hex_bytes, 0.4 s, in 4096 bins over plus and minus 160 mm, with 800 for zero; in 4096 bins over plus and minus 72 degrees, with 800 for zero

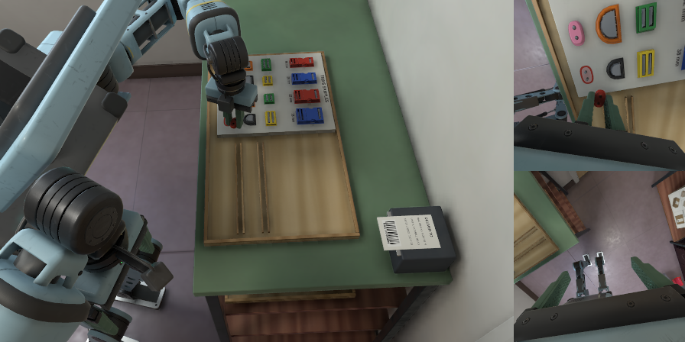R -191 596 225, 0 100 0, -27 0 -96, 110. L -72 840 737, 0 100 0, 93 0 -36, 18. Base. Camera 907, -2 82 57, 100 2 0

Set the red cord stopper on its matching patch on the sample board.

8008008008008008000009376B88778028025B2FFD800800800
